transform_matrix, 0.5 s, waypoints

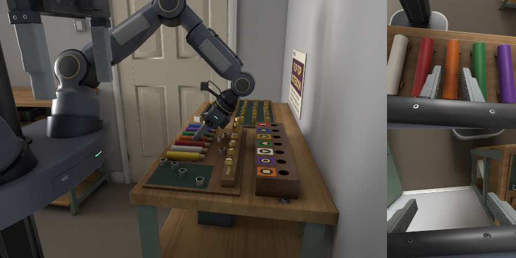R 377 -252 1091, 0 0 -100, 0 100 0, 110. L 412 269 831, -64 0 -77, 0 100 0, 32. Base. Camera 589 -552 1136, -21 92 -32, 98 21 -3
right matrix: -1.000 0.001 -0.002 0.377 0.001 1.000 -0.001 -0.252 0.002 -0.001 -1.000 1.091; gripper: 0.110
left matrix: -0.766 -0.002 -0.643 0.412 0.000 1.000 -0.002 0.269 0.643 -0.001 -0.766 0.831; gripper: 0.032
base: 0.000 0.000 0.000

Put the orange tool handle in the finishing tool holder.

right matrix: -1.000 0.001 -0.001 0.378 0.001 1.000 -0.001 -0.252 0.001 -0.001 -1.000 1.091
left matrix: -0.777 -0.002 -0.630 0.410 -0.001 1.000 -0.002 0.269 0.630 -0.001 -0.777 0.827; gripper: 0.008
